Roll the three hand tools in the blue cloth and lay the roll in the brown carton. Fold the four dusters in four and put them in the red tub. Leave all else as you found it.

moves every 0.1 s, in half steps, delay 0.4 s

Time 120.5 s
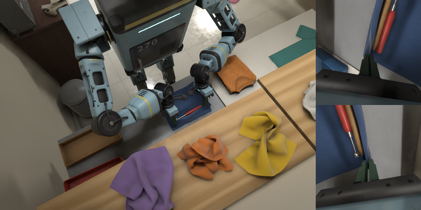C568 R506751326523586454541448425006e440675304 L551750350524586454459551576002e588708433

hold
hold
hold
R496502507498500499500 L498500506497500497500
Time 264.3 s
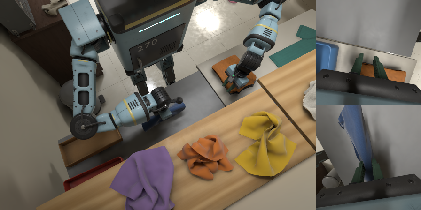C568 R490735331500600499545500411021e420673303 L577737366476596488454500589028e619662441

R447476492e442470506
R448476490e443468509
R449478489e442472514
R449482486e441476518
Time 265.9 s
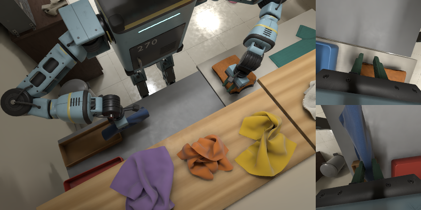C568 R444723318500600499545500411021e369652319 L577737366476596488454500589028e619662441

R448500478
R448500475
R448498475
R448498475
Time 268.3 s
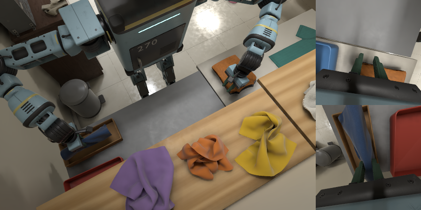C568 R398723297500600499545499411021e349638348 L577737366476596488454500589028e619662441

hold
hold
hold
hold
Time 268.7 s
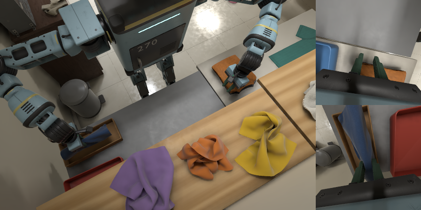C568 R398723297500600499545499411021e349638348 L577737366476596488454500589028e619662441

R500500500
R498506499
R498510499
R498510499
R498508499
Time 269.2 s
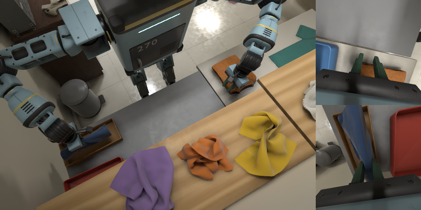C568 R398723297500600499545499411021e349638348 L577737366476596488454500589028e619662441

R497510500
R497510500
R497510500
R498510499
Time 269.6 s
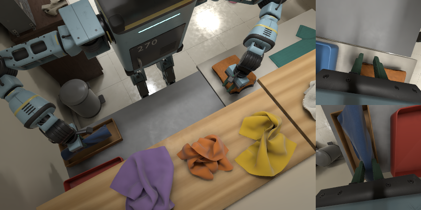C568 R398725296500600499545500411021e349638348 L577737366476596488454500589028e619662441

R498510499
R497510500
R497510500
R497510500
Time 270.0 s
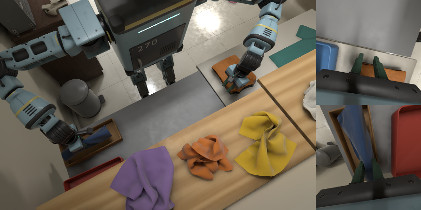C568 R397728296500600499545499411021e349639347 L577737366476596488454500589028e619662441

R498508499
R498510499
R499510502
R499510502
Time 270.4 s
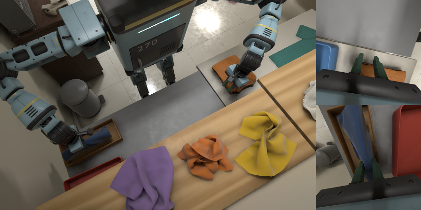C568 R397730296500600499545500411021e350639346 L577737366476596488454500589028e619662441

R499510502
R499510502
R499510502
R499510502
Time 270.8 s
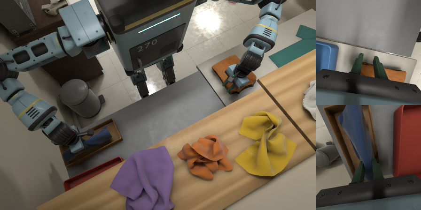C568 R396733296500600499545499411021e350640346 L577737366476596488454500589028e619662441

R500510500
R500510500
R500510503
R499510504
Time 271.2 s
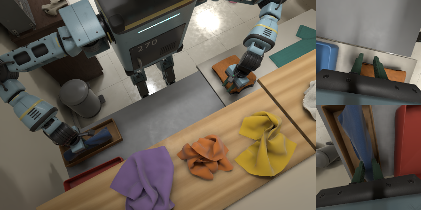C568 R396735296500600499545500411021e350640345 L577737366476596488454500589028e619662441

R499510504
R499510502
R499510502
R497508503
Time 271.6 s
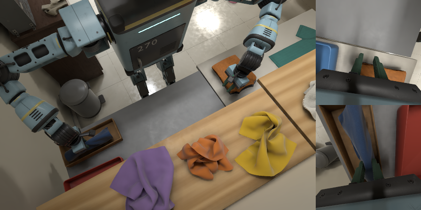C568 R396738297500600499545499411021e351641344 L577737366476596488454500589028e619662441

R497508503
R498508506
R498510506
R496508507
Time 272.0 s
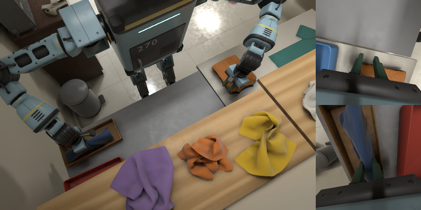C568 R396740297500600499545500411021e351641343 L577737366476596488454500589028e619662441

R496506507
R496506507
R496506507
R495504509
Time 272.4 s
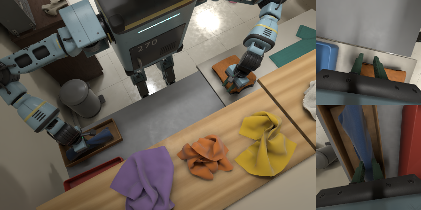C568 R395742298500600499545499411021e351641343 L577737366476596488454500589028e619662441

R495504509
R495504509
R497504510
R497504510
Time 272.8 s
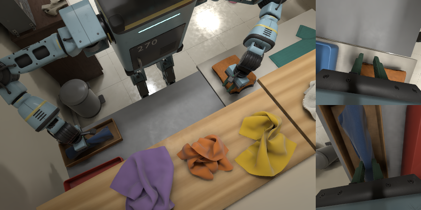C568 R394744300500600499545499411021e351641343 L577737366476596488454500589028e619662441

R495504509
R495504509
R495502509
R495502509
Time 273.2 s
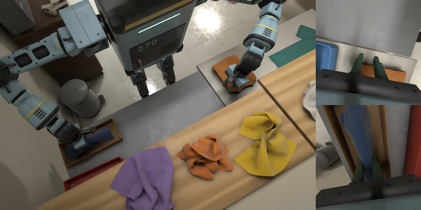C568 R393745302500600499545499411021e350641344 L577737366476596488454500589028e619662441

R495502509
R497502510
R495502512
R494504510
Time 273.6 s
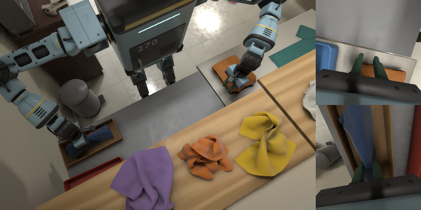C568 R392746304500600499545499411021e350640345 L577737366476596488454500589028e619662441

R495502509
R496500507
hold
hold
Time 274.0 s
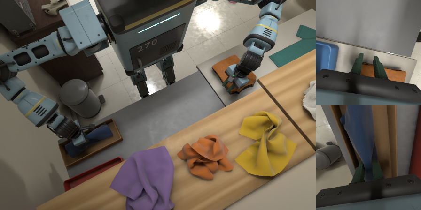C568 R391746306500600499545499411021e350639346 L577737366476596488454500589028e619662441

R500500500
hold
hold
hold
hold
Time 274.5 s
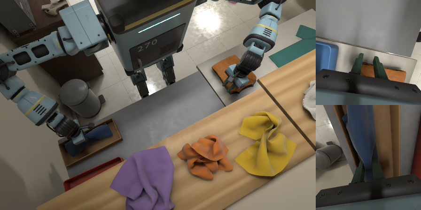C568 R390747308500600499545499411021e349639347 L577737366476596488454500589028e619662441

hold
hold
hold
hold
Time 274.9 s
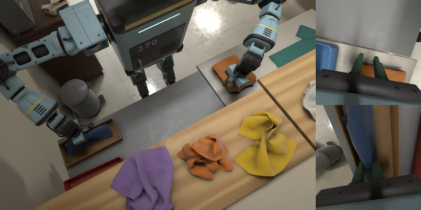C568 R390747308500600499545499411021e349639347 L577737366476596488454500589028e619662441

hold
hold
hold
hold
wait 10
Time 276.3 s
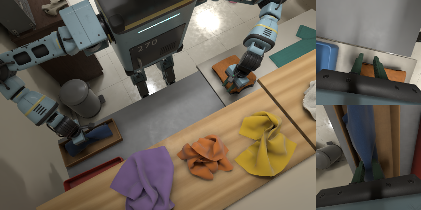C568 R390747308500600499545499411021e349639347 L577737366476596488454500589028e619662441

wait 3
R501500498
R503502497
R502504494
R502504494
R501504496
R503504497
R503504497
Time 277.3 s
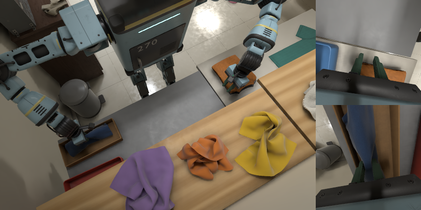C568 R391747307500600499545499411021e349639347 L577737366476596488454500589028e619662441

R502504494
R501504496
R503504497
R503504497
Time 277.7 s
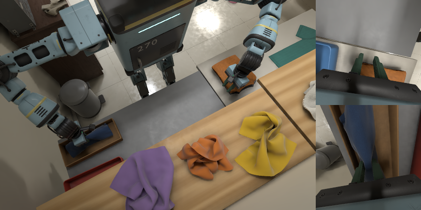C568 R391748306500600499545499411021e350640345 L577737366476596488454500589028e619662441

R501506496
R501506496
R501506498
R501504498
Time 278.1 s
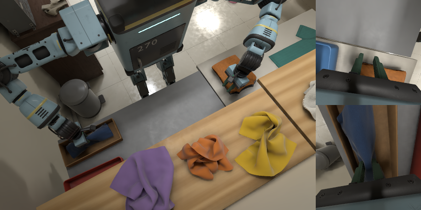C568 R392749305500600499545499411021e350641344 L577737366476596488454500589028e619662441

R501504498
R501506498
R501506498
R501506498
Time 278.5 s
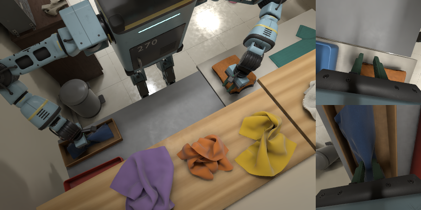C568 R392750305500600499545499411021e351641343 L577737366476596488454500589028e619662441

R501506498
R501506498
R498506499
R498506499
